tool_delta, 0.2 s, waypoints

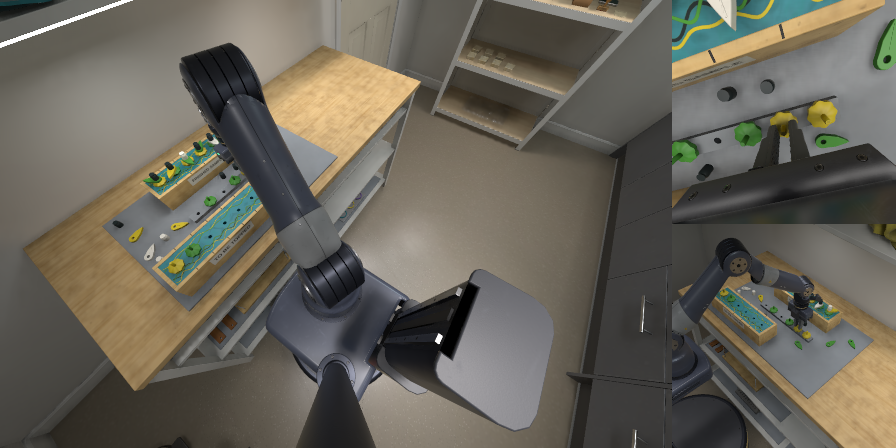R -335 624 570, 0 100 0, 58 0 81, 16. Base. Camera 674, 0 88 47, 100 0 0

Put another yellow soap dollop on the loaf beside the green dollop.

R501500501500500500490 B500500500
